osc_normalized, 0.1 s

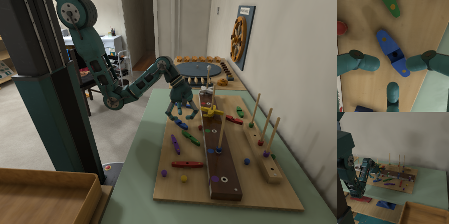R 453 -13 42, 3 -3 -100, -95 32 -4, 40, tips 0 -28 136, 24 14 136, -25 14 136. Base. Camera 476 -694 476, -10 85 -51, 99 11 -1

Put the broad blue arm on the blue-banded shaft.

[0.000, -0.003, -0.051, 0.000, 0.000, 0.000, 0.46, 0.000, 0.000, 0.000, 0.000, 0.000, 0.000, 0.000, 0.000, 0.000, 0.000, 0.000, 0.000]
